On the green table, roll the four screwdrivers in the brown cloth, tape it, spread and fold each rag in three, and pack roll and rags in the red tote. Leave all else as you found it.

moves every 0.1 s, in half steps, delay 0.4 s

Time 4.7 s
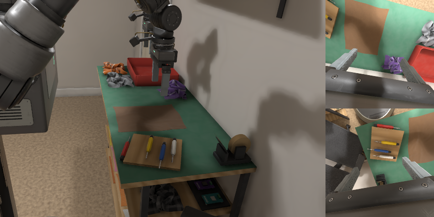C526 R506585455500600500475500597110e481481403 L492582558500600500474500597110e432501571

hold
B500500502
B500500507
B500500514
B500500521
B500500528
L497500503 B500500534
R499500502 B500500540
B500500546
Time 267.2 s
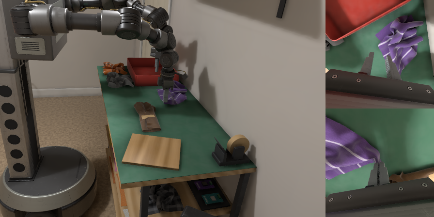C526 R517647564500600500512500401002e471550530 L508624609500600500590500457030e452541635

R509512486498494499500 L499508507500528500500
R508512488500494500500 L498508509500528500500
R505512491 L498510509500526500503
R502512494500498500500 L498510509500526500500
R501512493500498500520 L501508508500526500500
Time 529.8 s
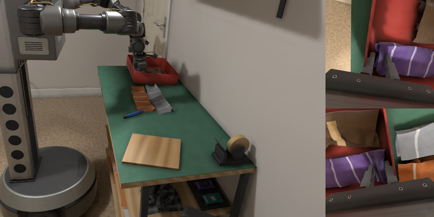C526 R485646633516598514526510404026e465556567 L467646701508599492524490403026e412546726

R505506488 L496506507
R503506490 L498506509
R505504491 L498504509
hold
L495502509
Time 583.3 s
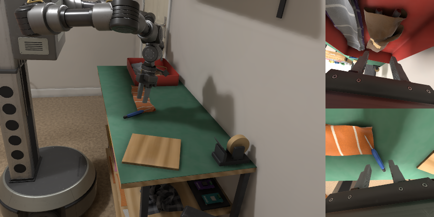C526 R488635537484598487554498416045e472539500 L501629680517572433597500525054e428560711

R502516504492486512500e507516548 L486540548532500509496
R499510502 L490526531522500505500
R499504502 L497510510509500502496
R500500500500500500500
L500498497500500500496
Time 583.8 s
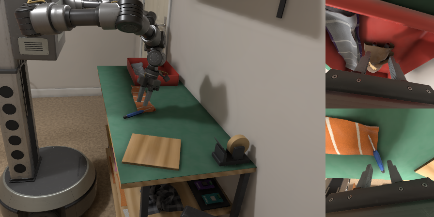C526 R488640538476595479564499423038e475540514 L497638693511589455597500525046e430556708

hold
R500502500 L500502500500500500495
R496510499 L500512500
R491520495 L500524500
R491524492 L500528500
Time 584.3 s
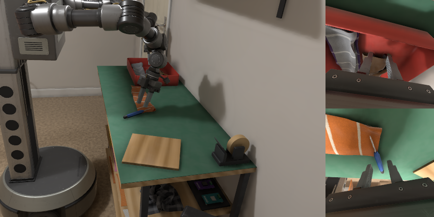C526 R488641539473593475567500426038e475542518 L496642698508594467597500525034e431556707

R492526494500500500497 L501526498
R494524495 L500522497
R494520495 L501518496
R493518496 L501510493
R493516496 L501506490
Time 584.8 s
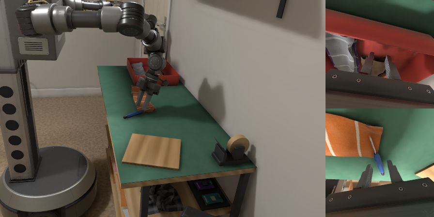C526 R487645538473593475567500426038e475544517 L496647698508594467597500525029e431559706

R495512496 L502502491
R498510496 L502500491
R498506499 L502500491
R500502500500500500491 L502500491
L502500491
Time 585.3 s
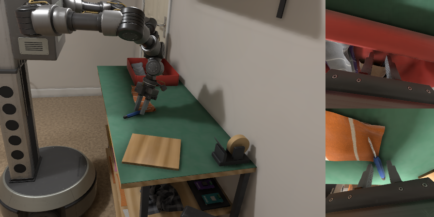C526 R486650537473593475567500426035e475548516 L496651697508594467597500525029e432562705

R498500499500500500486 L502498488
L502498488
R500500500500500500493 L502498491
L502500491
R500498500500500500492 L503500490
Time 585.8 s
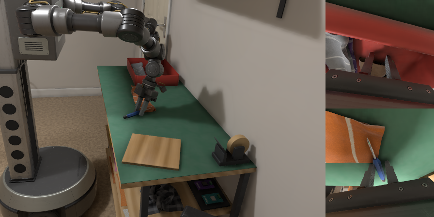C526 R485652536473593475567500426026e475549516 L497651694508594467597500525029e433562704

R500498500500500500492 L502500488
R500500500500500500492 L502500488
L502500491
L502500491
R500494500 L502500491
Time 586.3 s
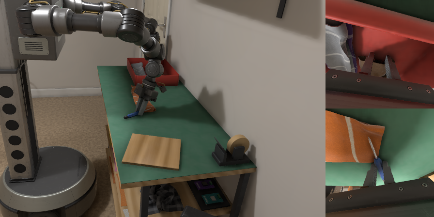C526 R485652536473593475567500426016e475549516 L497651692508594467597500525029e433562703

R500488500 L502500491
R500486500 L502498491
R498484499 L501498490
R498478499 L502498488
R500474500 L502500491
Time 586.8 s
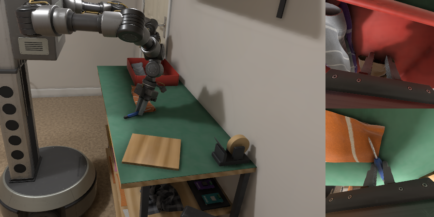C526 R485652536473593475567500426016e475549516 L498651689508594467597500525029e433562703

R500472500 L502500494
R500470500
R500468500
R500470500
R500480500
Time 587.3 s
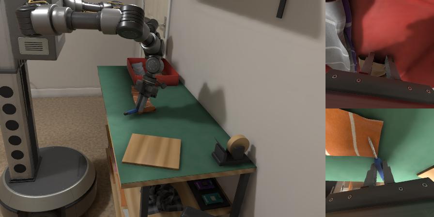C526 R485647536473593475567500426016e475545514 L499651687508594467597500525029e434562702

hold
hold
hold
hold
hold
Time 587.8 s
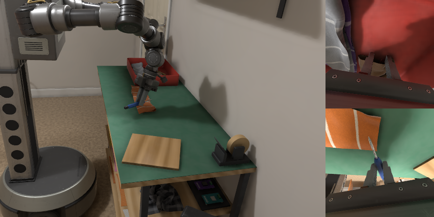C526 R485639536473593475567500426016e474540513 L499651686508594467597500525029e434562702

hold
hold
hold
hold
hold
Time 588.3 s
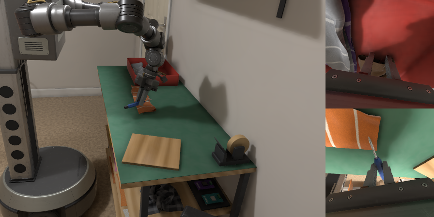C526 R485639536473593475567500426016e474540513 L499651686508594467597500525029e434562702

hold
hold
hold
hold
hold
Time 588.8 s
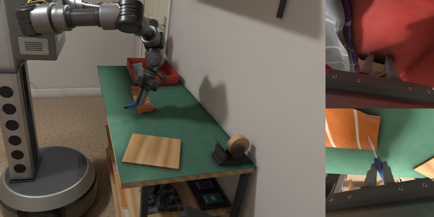C526 R485639536473593475567500426016e474540513 L499651686508594467597500525029e434562702

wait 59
R502484520500512500500 L498498506
R502468541500526500500e499478523 L495498512
R504460551500534500500e497466531 L494496516
R506460552500534500500 L496492517500500500506
R506462549502534501500 L496484517498500499500
R506464549502532501500e497484519 L496476515498500499514
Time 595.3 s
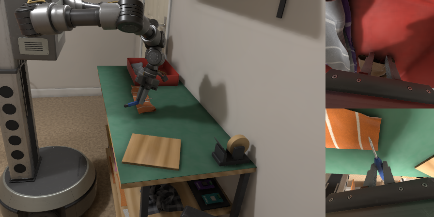C526 R485637539471593476563500422016e474540514 L499651687508594467597500525029e434562702

R506464549500534500500e496480520 L496470515497500500500
R505464546500530500500e496480520 L496466517496500499507
R504476529500520500500e497486510 L494464519
L494466516
R500500500 L498478509
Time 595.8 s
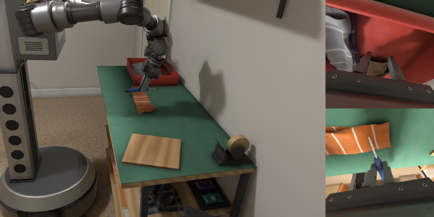C526 R487628551465593486539500408016e474534520 L497648691509594466597500525043e432560705

hold
L500500500497500500500
hold
L499500502500500500500
hold
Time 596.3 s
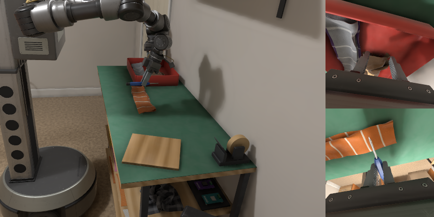C526 R488623557464593491524500403016e473531523 L496639695509593465597500525050e430555708

hold
R495498525502514501500 L497480497
R493496552502530501500 L494462495503500500500
R491496563499538502500 L492450494504500501500
R491494563499538502500e500502516 L489452491504500501497
